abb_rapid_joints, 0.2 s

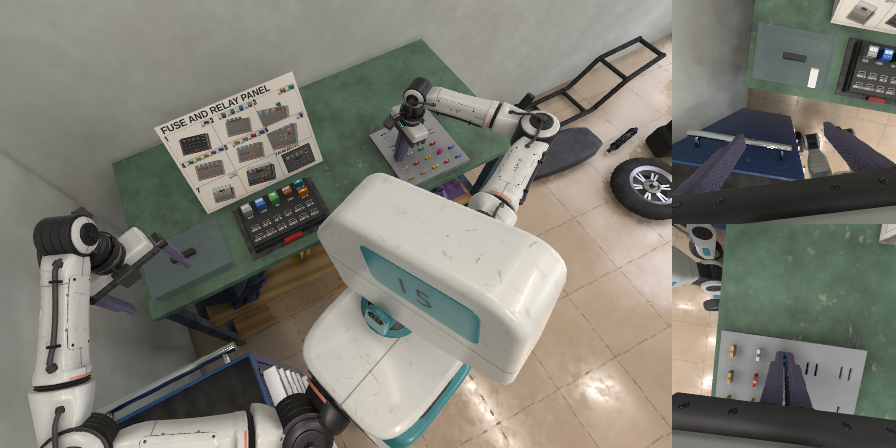R joints 102 84 -107 99 -85 82 -58, 402 -470 881, 3 9 -100, 95 -32 0, 4. L joints 124 47 -100 86 112 -107 41, 468 283 1116, 0 0 -100, 0 -100 0, 128. Torso joints 334. Base. Camera 25 133 1822, 34 -27 -90, -71 -70 -5
T_ROB_R: MoveAbsJ [102.2,84.4,-106.7,98.7,-84.8,82.3,-57.7], vmax, fine, tool0;
T_ROB_R: g_MoveTo 4.2;
T_ROB_L: MoveAbsJ [123.9,47.0,-99.7,86.3,112.3,-106.7,40.6], vmax, fine, tool0;
T_ROB_L: g_MoveTo 128.0;
Set_torso [334.2];
Set_base [0.0,0.0,0.0];

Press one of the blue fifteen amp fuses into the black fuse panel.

T_ROB_R: MoveAbsJ [104.1,82.6,-104.1,100.3,-83.7,86.3,-54.1], vmax, fine, tool0;
T_ROB_R: g_MoveTo 0.0;
T_ROB_L: MoveAbsJ [123.9,47.0,-99.7,86.2,112.3,-106.6,40.5], vmax, fine, tool0;
Set_base [0.0,0.1,0.0];
